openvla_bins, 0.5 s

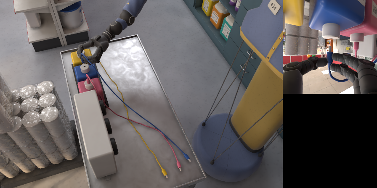R -318 -188 1408, -66 70 -27, 74 54 -40, 7, tips 0 -17 159, 15 14 161, -15 11 160. Camera 1275, 0 -58 -81

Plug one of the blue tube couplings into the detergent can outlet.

128 131 134 131 133 125 0 128 128 128 128 128 128 128 128 128
